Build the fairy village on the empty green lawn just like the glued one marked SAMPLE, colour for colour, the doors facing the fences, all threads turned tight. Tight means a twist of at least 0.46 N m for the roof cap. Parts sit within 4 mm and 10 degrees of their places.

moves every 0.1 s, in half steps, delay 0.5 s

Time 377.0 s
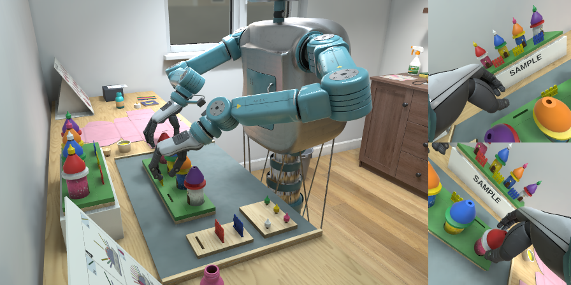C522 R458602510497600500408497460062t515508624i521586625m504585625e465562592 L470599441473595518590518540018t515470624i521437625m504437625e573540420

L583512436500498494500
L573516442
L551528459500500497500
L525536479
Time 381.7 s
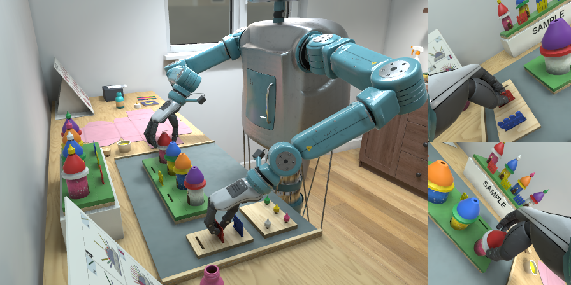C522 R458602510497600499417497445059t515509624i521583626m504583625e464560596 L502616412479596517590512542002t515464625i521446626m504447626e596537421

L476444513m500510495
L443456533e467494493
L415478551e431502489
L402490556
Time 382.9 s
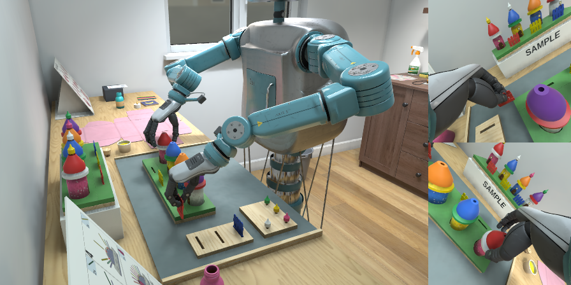C522 R458601510497600499417497445060t515509624i521584626m504584625e464559596 L474606429480596517591512541000t515459624i522448625m504446625e571539420

R482520555501466498500 L466498608e441518529
R485518542501476498500 L479496611500502500500e446518530
R491510526501484498500 L488496613e449518533
R495504512 L495498614e450516537
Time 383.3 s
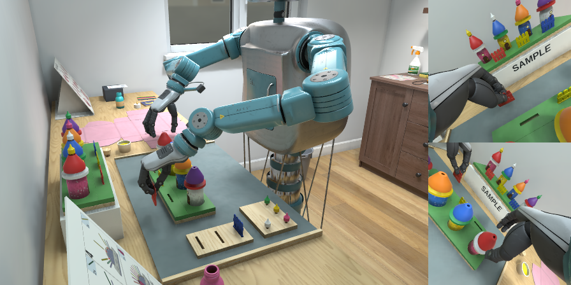C522 R456593515498600499423498436060t515509624i521584626m504584625e461555606 L457605444480596517591512541000t515459624i522449625m504446625e554543425

L498498611e451516539
L499498607e451516542
L498508585e459518539
R500500500 L500526552500502500500e477522527
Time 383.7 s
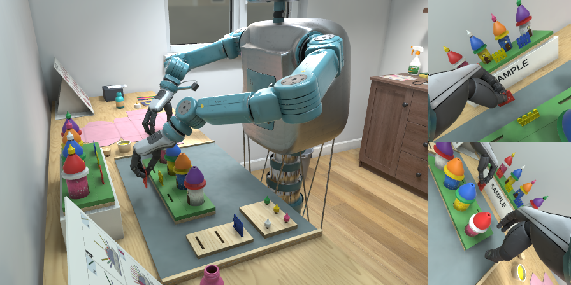C522 R453597526499600500439499421060t515509624i521584626m504584625e462554619 L450605467480596517591512540000t515459624i522449625m504446625e542546432

L502530523e490518515
hold
R500500500 L499504502
hold
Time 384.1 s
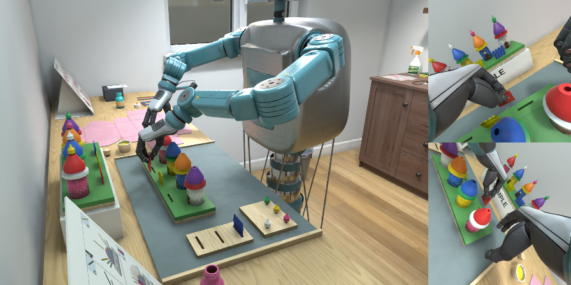C522 R453597527499600500440500420060t515509624i521584626m504584625e462554620 L449604490480596518591512540000t515459624i521449625m504446625e532550440

L500500500
hold
hold
L501500498
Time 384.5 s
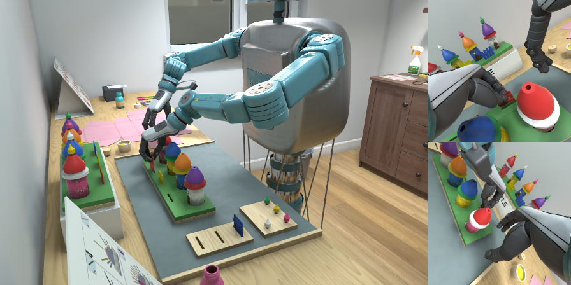C522 R453597527499600500440500420060t515509624i521584626m504584625e462554620 L450609494480596518591512539000t515459624i521449625m504446625e531552442

hold
Lt504472486m501511494
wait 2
L501500498504498498500
L501500496514494496500
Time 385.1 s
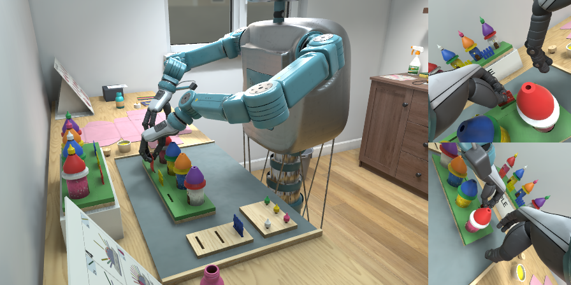C522 R453597527499600500440500420060t515509624i521584626m504584625e462554620 L450609494480596518591512539000t515459624i521449625m504446625e531552442

L501502496519490493500
L501502496519490493500
L501504498515494495500
L500504500
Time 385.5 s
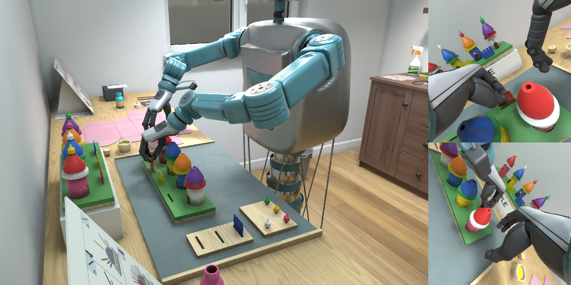C522 R453597527499600500440500420060t515509624i521584626m504584625e462554620 L450609494480596518591511540000t515459624i522449625m505446625e531552442

L500504500
L497502500
L497500497
L495500496
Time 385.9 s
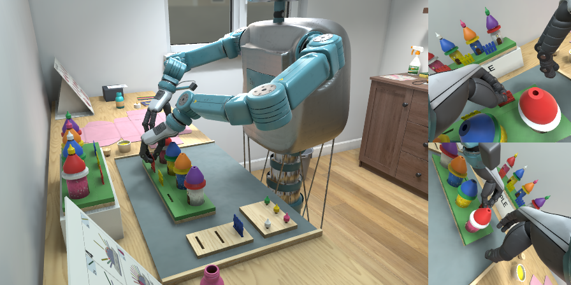C522 R453597527499600500440500420060t515509624i521584626m504584625e462554620 L450609494483594530589501546000t515459624i522449625m505446625e533553441

hold
L500502500
L503502500
L504502495
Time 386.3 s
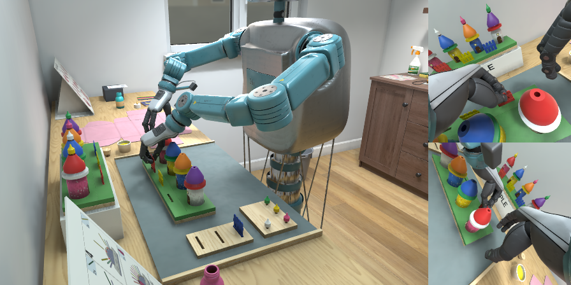C522 R453597527499600500440500420060t515509624i521584626m504584625e462554620 L450610494484594530589501546000t515459624i522449625m505446625e533553441

L503502497498500499500
L500504500494500498500
L499506504493500496500
L499508504490500497500
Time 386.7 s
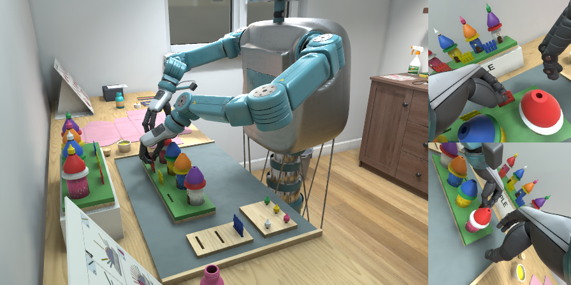C522 R453597527499600500440500420060t515509624i521584626m504584625e462554620 L450610494483594530589501546000t515459624i522449625m505446625e533554441

L499510504
L497510503496500499500
L499510502
hold
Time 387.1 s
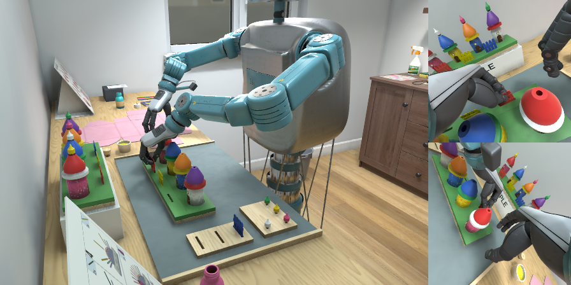C522 R453597527499600500440500420060t515509624i521584626m504584625e462554620 L450611493485595527589501546000t515459624i522449625m505446625e532553442

hold
Lt505472486m500511493
hold
hold
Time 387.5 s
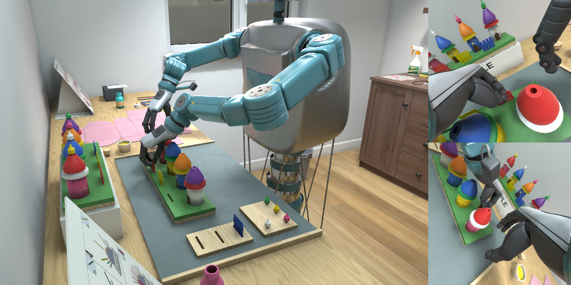C522 R453597527499600500440500420060t515509624i521584626m504584625e462554620 L450613494486596524589502546000t515459624i522449625m505446625e531554443

hold
L500502500
hold
hold
Lt502484494i498512495m500506497
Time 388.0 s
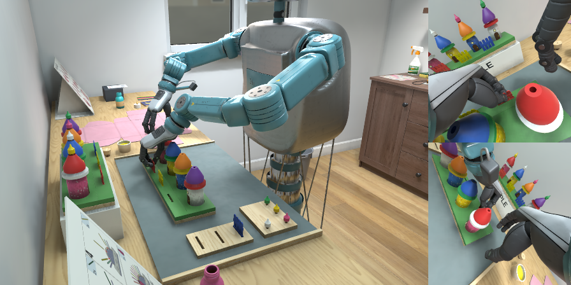C522 R453597527499600500440500420060t515509624i521584626m504584625e462554620 L450613494486596524589502546000t516459624i522449625m504446624e531554443

L500500500t500498500i500501500m500501500
Lt500501500i500499500m500499500
Lt500501500i501499500m500499500
Lt500501499i500498499m500498499
L499500502t500502499i500498499m500497499
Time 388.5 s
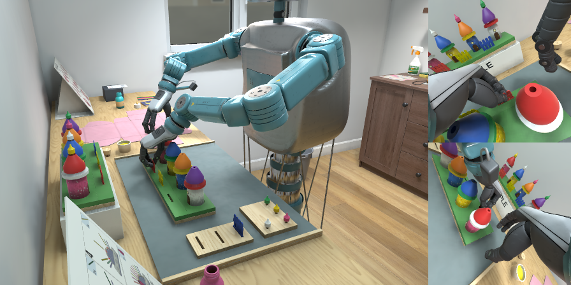C522 R453597527499600500440500420060t515509624i521584626m504584625e462554620 L450613494486596524589502546000t516459624i521449625m504446624e531554443

L499496502t500508500i500490500m500492500
L500488500t500509500i500490500m500494501
L501466498t500506501i500493501e499476492
L501446490i500498500e502464486
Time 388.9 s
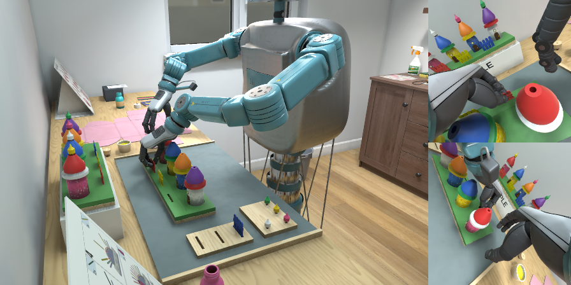C522 R453597527499600500440500420060t515509624i521584626m504584625e462554620 L450613494486596524589502546001t515462624i521446626m504444625e531554443

L505448457e522464468
L510464420499500502500e542472454
L515480399e557478449
L515488392499502502500e560482454
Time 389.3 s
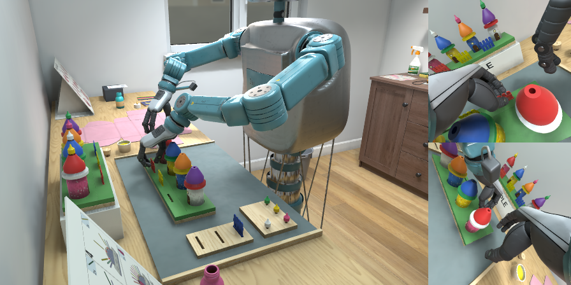C522 R453597527499600500440500420060t515509624i521584626m504584625e462554620 L450611494486596524589501546017t515469624i521437625m504437625e530552443

L517490394497502503500e562482458
L521492392e564482462
L531494395496500502500e567484465
L541492399496500502500e573484467
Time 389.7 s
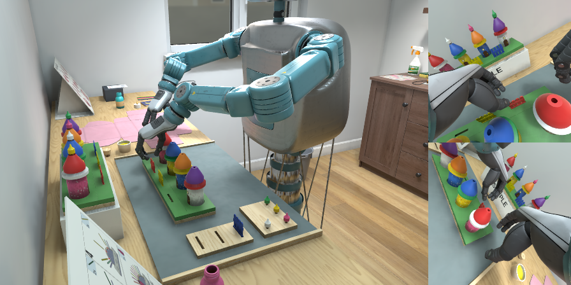C522 R453598527499600500440500420060t515509624i521584626m504584625e462554620 L451602483485596523589503546018t515470625i521437625m504437625e538546435

L555494408497500503500e581484469
L565492414497500503500e589482473
L578492424e592482478
L585492433499500502500e597484485
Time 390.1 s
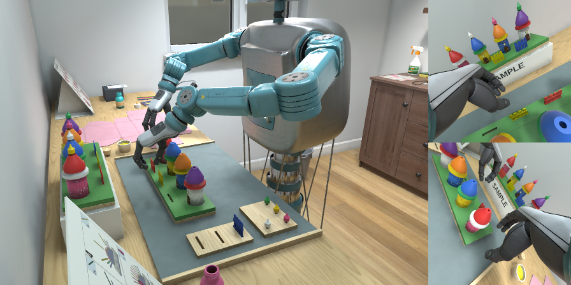C522 R453597527499600500440500420060t515509624i521584626m504584625e463554620 L455600461484596522589505545018t515470625i521437625m504437625e551542426

L593494443499500502500e601484492
L598494449499500502500e603480499
L598494452499502502500
L598494452499502502500
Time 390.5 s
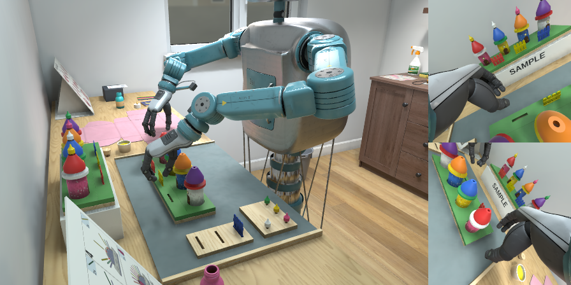C522 R453597527499600500440500420060t515509624i521584626m504584625e462554620 L467598442482596520589508545018t515470625i521437625m504437625e569539421

L598496452497500500500
L597502454497500500500
L582526459
L563550469
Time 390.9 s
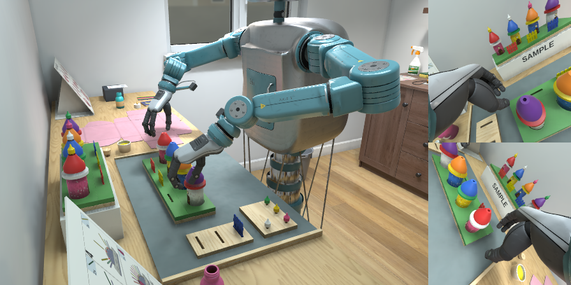C522 R453597527499600500440500420060t515509624i521584626m504584625e462554620 L487597430480596519589509545018t515470625i521437625m504437625e591535420

L537556481500500500500
L516550493
L503530500
hold
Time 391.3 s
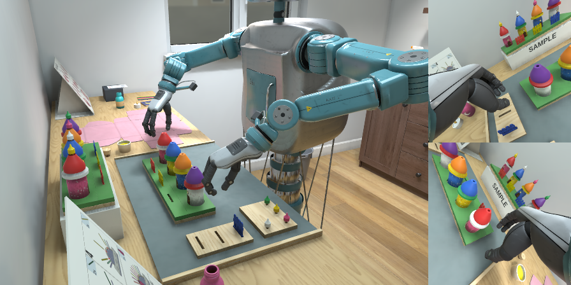C522 R453597527499600500440500420060t515509624i521584626m504584625e462554620 L507597420479596517589511544018t515470625i521437625m504437625e609532425

L500500500500500500500
hold
L500500500
L500512500t500499500
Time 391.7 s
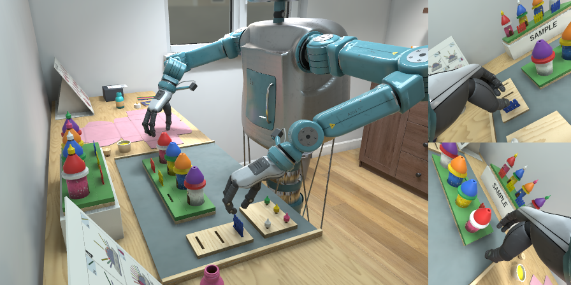C522 R453597527499600500440500420060t515509624i521584626m504584625e462554620 L514607417479596517589512544018t515470625i521437625m504437625e610532425

L500530500
L500542500
L498540499
L500530500
hold
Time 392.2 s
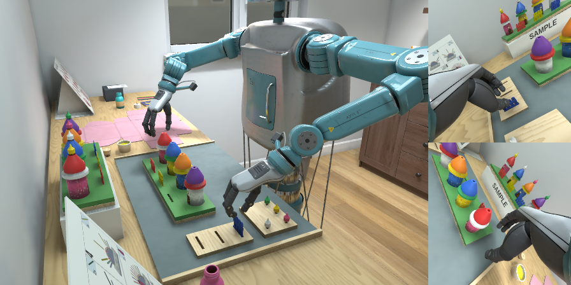C522 R453597527499600500440500420060t515509624i521584626m504584625e462554620 L514608417479596517589512544018t515470625i521437625m504437625e609532425

hold
hold
hold
Lt500496500i500502500m500503500
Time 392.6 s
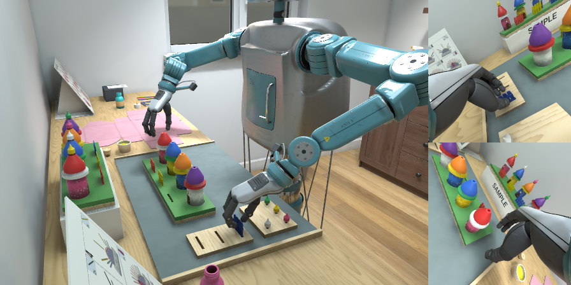C522 R453597527499600500440500420060t515509624i521584626m504584625e462554620 L513616417479596517589512544017t515469625i521437625m504437625e606534424

Lt500494500i500504500m500505500
L500500500500502500500i500504500m500505500
Lt500495500i500504500m500505500
Lt500495500i500505500m500505500
Lt500495500m500505500
Li500505500m500503500
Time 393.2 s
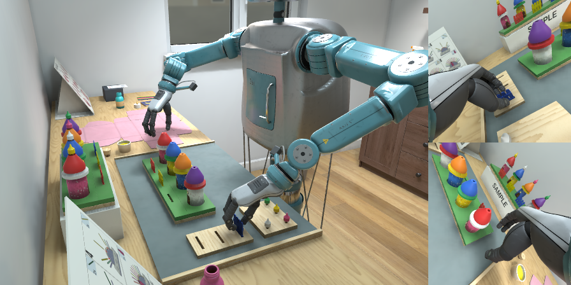C522 R453597527499600500440500420060t515509624i521584626m504584625e462554620 L514617417479596517589512544014t515468625i521438625m504439625e606534424

Lt500500499i500505500m500500499
Lt500492498i499503499m500503499
Lt502479492i499510495m501507496
Lt504469486i498516492m501511495
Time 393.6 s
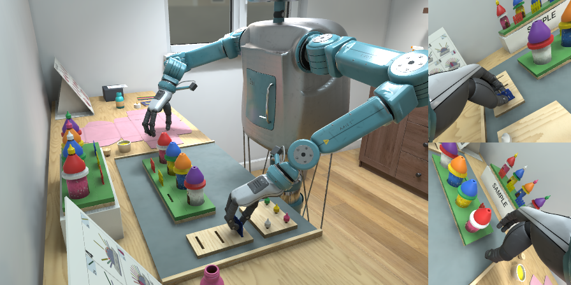C522 R453597527499600500440500420060t515509624i521584626m504584625e462554620 L514617417479596517589512543003t515462625i521443625m504445626e606534424

Lt504467483i498520490m501512494
L500496500
L498472499t504469484
L494446500m500513493
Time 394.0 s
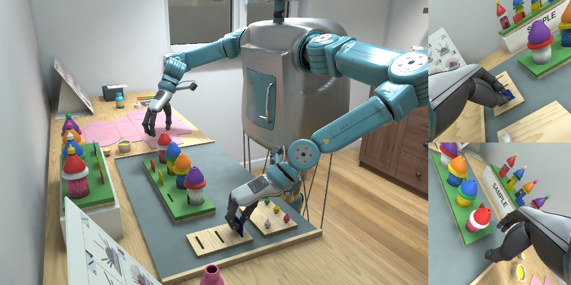C522 R453597527499600500440500420060t515509624i521584626m504584625e462554620 L514616417479596517589512543000t515461625i521446626m504445626e606534424

L477428509
L453428518
L425450526
L409476533500502500500
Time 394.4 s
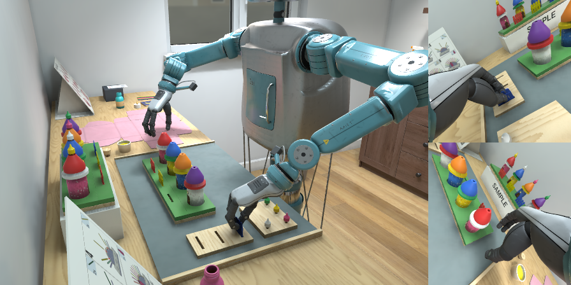C522 R453597527499600500440500420060t515509624i521584626m504584625e462554620 L514616417479596517589511543000t515459624i522446625m505445626e607534424

L401492536
L400496541500502500500e406516484
L406496552e407512489
L416496562499502502500e412512496
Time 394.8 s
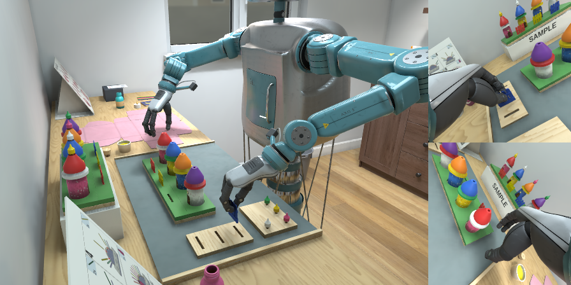C522 R453597527499600500440500420060t515509624i521584626m504584625e462554620 L507602419479596517589512543000t515459624i522446625m505445626e604533423

L430498577499504502500
L440498586
L454516582500502500500
L466536568500502500500
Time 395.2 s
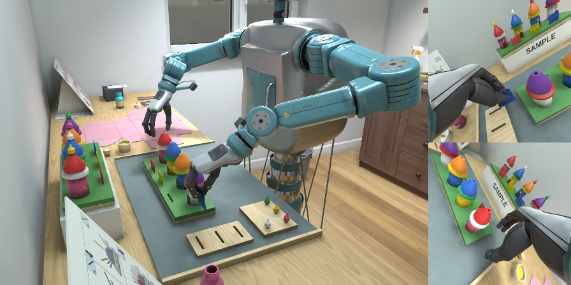C522 R453597527499600500440500420060t515509624i521584626m504584625e462554620 L487600427480596518590511542000t515459624i522446625m505445626e585537420

L479546540
L493544518
L499528504t505469484
hold
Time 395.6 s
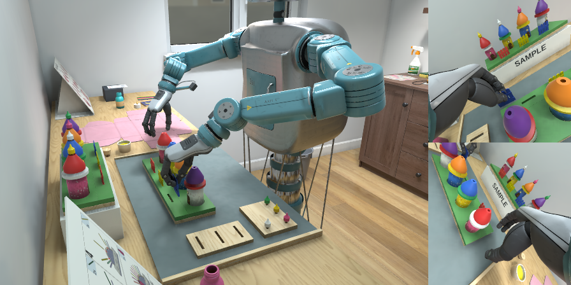C522 R453597527499600500440500420060t515509624i521584626m504584625e462554620 L472600443480596518591512540000t515459624i522446625m505445626e570541421

hold
hold
L504502498505498504500
L508506496514494512500
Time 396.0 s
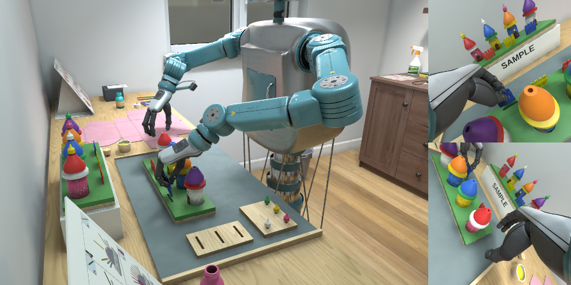C522 R453597527499600500440500420060t515509624i521584626m504584625e462554620 L469609451480596518591511539000t515459624i522446625m505445626e565546423

L508508496515492513500
L504506498
L498504499
L496502499
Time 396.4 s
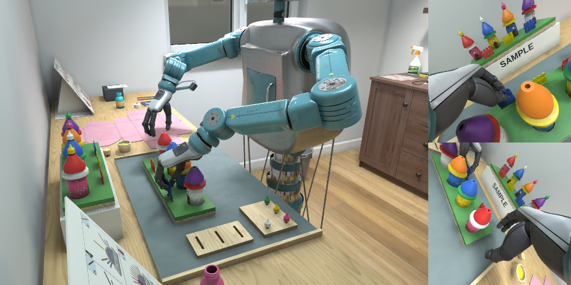C522 R453597527499600500440500420060t515509624i521584626m504584625e462554620 L469609451480596518591512539000t516459624i522446625m505445626e566546423

L496500499
L497500497
hold
L500502500
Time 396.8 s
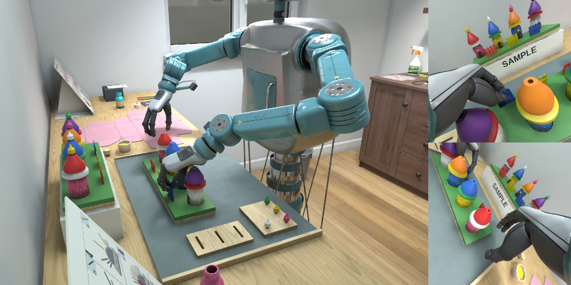C522 R453597527499600500440500420060t515509624i521584626m504584625e462554620 L470610450473593524589514544000t516459624i522446625m505445626e569548422

L503502500
L505502497e501494498
L504502495497500500500
L500504500494500498500
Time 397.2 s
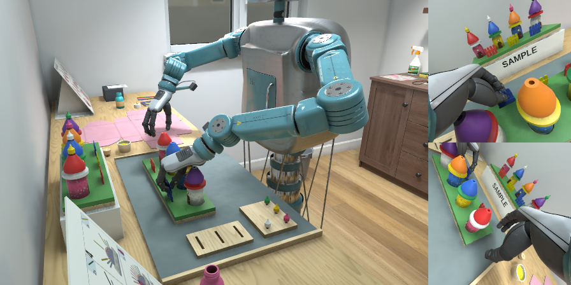C522 R453597527499600500440500420060t515509624i521584626m504584625e462554620 L469610450473593524589514544000t516459624i522446625m505446626e568548422

L499508504493500496500
L496508505491500498500
L499510504493500496500
L499510504
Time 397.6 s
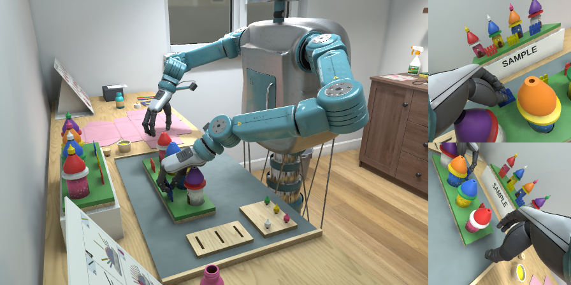C522 R453597527499600500440500420060t515509624i521584626m504584625e462554620 L469611450473593524589515544000t516459624i522446625m505446626e569547422

L499508502
hold
L500502500
hold
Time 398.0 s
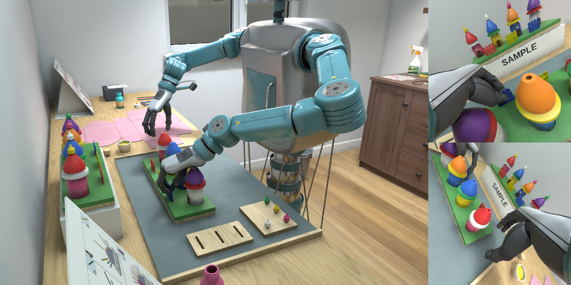C522 R453597527499600500440500420060t515509624i521584626m504584625e462554620 L469612450474595519589515543000t516459624i522446625m505446626e567548423

hold
R488500490500490500500 L500500500t504476490i497515493m500510495
R474500475500480500500 Lt501492497i499505498m500504498
R463500463500472500500 Lt500501500i501500500m500499500
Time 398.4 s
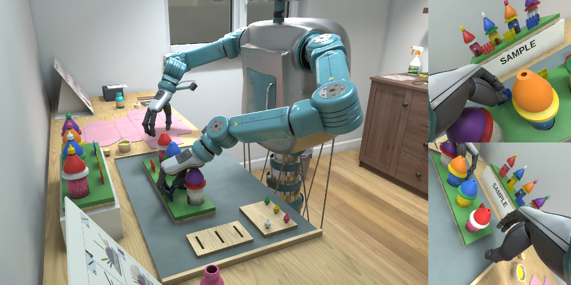C522 R453597527499600500440500420060t515509624i521584626m504584625e462554620 L469614450476595518589515543000t516459624i522446625m505446626e566549423

R457500458500468500500 L500498500t500501500i502499500
R454500456498464499500 Lt500501500i501498500m500498500
R453498457498464499500 Lt500501500i500498500m500498500
R454500458500464500500 L500496500t500506500i500494500m500494500
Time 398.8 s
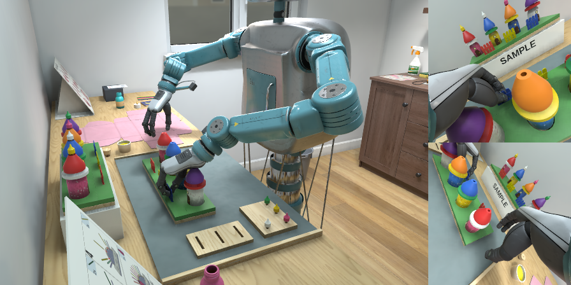C522 R451597525499600500444500417060t515509624i521584626m504584625e462554618 L469614451476595518589515543000t516459624i521446625m505446626e566549423

R458500459499468502500 L500490500t500509500i499492500m500493500
R468500467499474502500 L501466498t500507500i499495500
R477500478500482500500e500490463 L501444493m499498500
R488498490502490501500 L506434468497500497500
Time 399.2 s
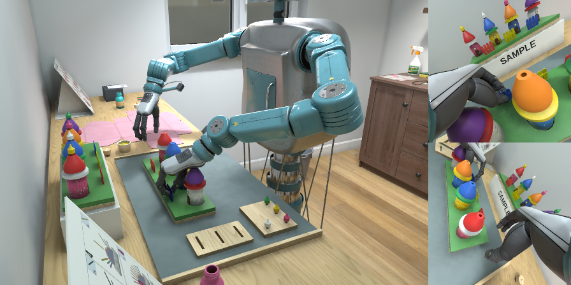C522 R442597517500600500465500406060t515509624i521584626m504584625e460551610 L469613451476595518589515543003t516462625i523443625m505443626e566549423

R495498496 L514444441494502492500
L522474416492502488500
R500502500 L529504407490502487500
L549520411489502485500
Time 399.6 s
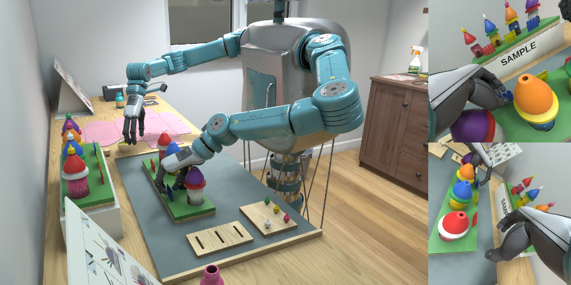C522 R435597509501600500485500401060t515509624i521584626m504584625e460550600 L469609450475595518589515543018t515469625i522437625m505437626e567546422

L569520425489502488500e554482496
L588518449491500489500
L600514472494500492500
L607514486495500490500
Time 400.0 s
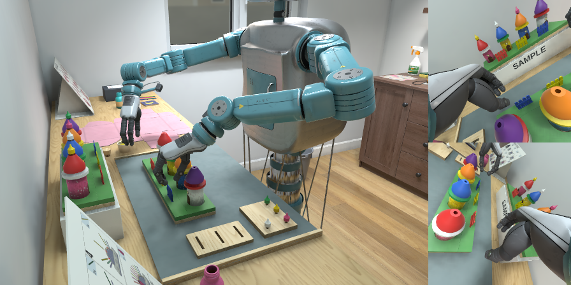C522 R433597508500600500488500401060t515509624i521584626m504584625e460549599 L473600437481597514590511542018t515470625i522437625m504437626e573539420

L608514490494500492500
L610514491494500492500
L609512493496500492500
L603510493496500492500
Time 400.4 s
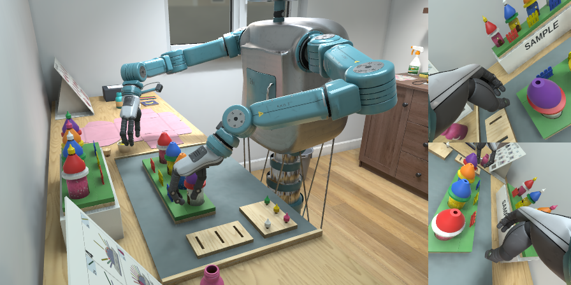C522 R433597508500600500488500401060t515509624i521584626m504584625e460549599 L488604423489599507591507540018t515470625i522437625m504437626e587536420

L596512492495500493500e576482531
L576510494497502495500e559488529
L556506495498500496500
L530504499500500497500
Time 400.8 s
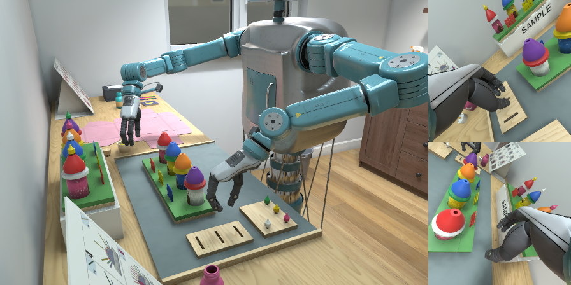C522 R433597508500600500488500401060t515509624i521584626m504584625e460549599 L508607421494600503592504540018t515470625i522437625m504437626e602534423

L511502499
hold
hold
hold
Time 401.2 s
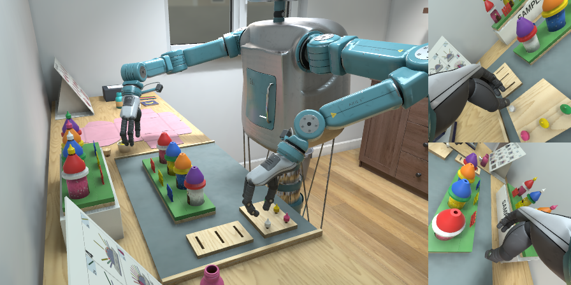C522 R434597508500600500488500401060t515509624i521584626m504584625e460549599 L530609419499600500592501539018t515470625i522437625m504437626e619529430

L498524499t500503500i500497500m500497500
L498546499
L500552500
L500542500
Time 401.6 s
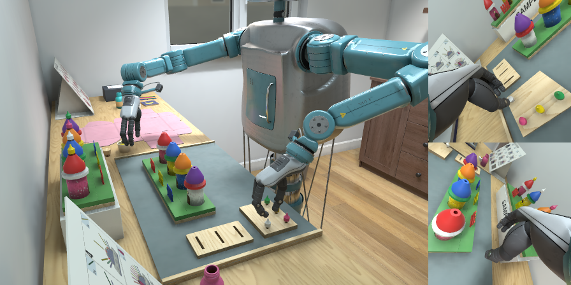C522 R433597508500600500488500401060t515509624i521584626m504584625e460549599 L532609419500600500592500539018t515470625i522437625m504437626e620529431

L500524503
hold
L500500500
hold
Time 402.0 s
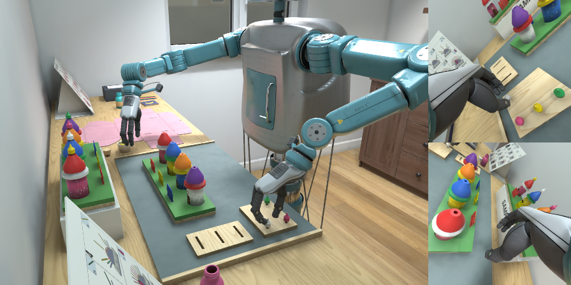C522 R433597508500600500488500401060t515509624i521584626m504584625e460549599 L532616419500600500592500539023t515472625i522434625m504434626e617530429

hold
hold
Lt500495500i500503500m500504500
Lt500493500i500505500m500506500
